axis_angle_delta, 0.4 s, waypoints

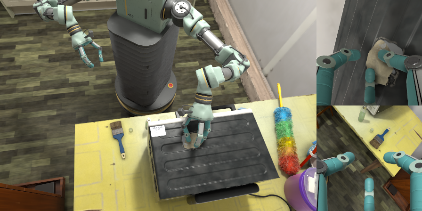R 439 -40 265, 29 71 -64, 91 -41 -5, 55, tips 0 -36 147, 31 18 147, -31 18 147. L 572 547 334, 70 28 -66, 4 -93 -36, 33, tips 0 25 147, 22 -13 147, -22 -11 146. Camera 868 501 1068, -43 -18 -89, -49 87 6

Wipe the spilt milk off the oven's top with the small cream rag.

right position: 0.1 0.0 0.0; rotation: 0.23 -0.45 0.86 0.3; gripper: 5.6; index: 0.0 0.0 0.0; middle: 0.0 0.0 0.0
left position: 1.4 -2.4 -0.3; rotation: -0.78 0.50 -0.38 0.2; gripper: 3.8; thumb: 0.0 0.0 0.0; index: 0.0 0.0 0.0; middle: -0.7 -0.2 0.2
